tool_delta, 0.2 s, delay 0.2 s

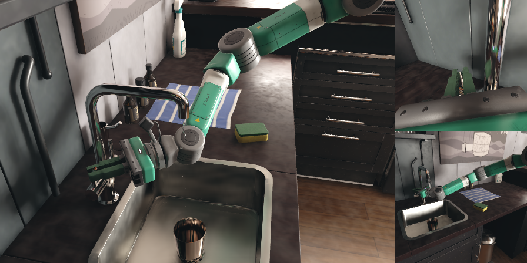R -223 478 572, -91 4 -42, -42 -12 90, 10. Base. Camera 1470, 0 54 84, 100 0 0

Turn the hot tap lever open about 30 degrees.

R496491489496524481491 B500500500
